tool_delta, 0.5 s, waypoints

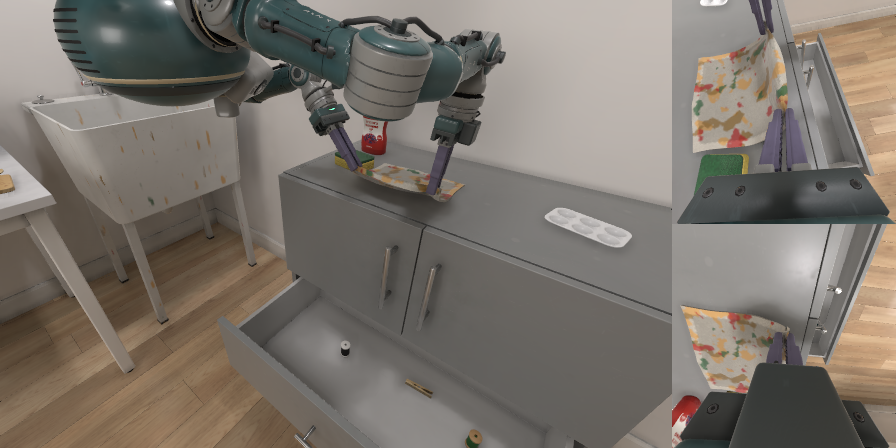R 193 255 536, -7 100 6, -60 0 -80, 4. L 46 255 647, 49 73 -47, -70 1 -72, 4. Camera 1114, 1 54 84, 100 -1 0

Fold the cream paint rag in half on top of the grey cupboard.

R494536434495500500496 L548536454485500509496
